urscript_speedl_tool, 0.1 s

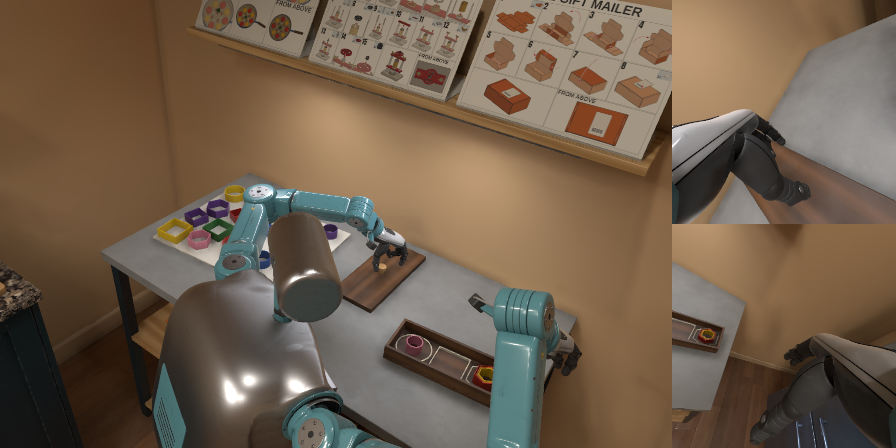R 377 720 637, 0 100 0, 89 0 45, 96, tips 15 -12 123, 21 106 124, 4 106 125. L 214 1009 1289, 1 100 0, -92 1 -40, 45, tips 16 -5 124, 15 -87 126, 6 -43 74. Base. Camera 1110, 3 56 83, 100 -6 0

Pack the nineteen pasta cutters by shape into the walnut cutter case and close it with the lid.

speedl(in_tool([0.000, 0.000, 0.000, 0.00, 0.00, 0.00]), a=5) # right
rq_move(0) # right
set_thumb([0.000, 0.000, 0.000]) # right
set_index([0.000, 0.000, 0.000]) # right
set_middle([0.000, 0.000, 0.000]) # right
speedl(in_tool([-0.238, 0.044, 0.003, -0.06, 0.03, 0.14]), a=5) # left
rq_move(136) # left
set_thumb([0.000, 0.000, 0.000]) # left
set_index([0.000, 0.000, 0.000]) # left
set_middle([0.000, 0.000, 0.000]) # left
set_base([0.000, 0.000, 0.00])
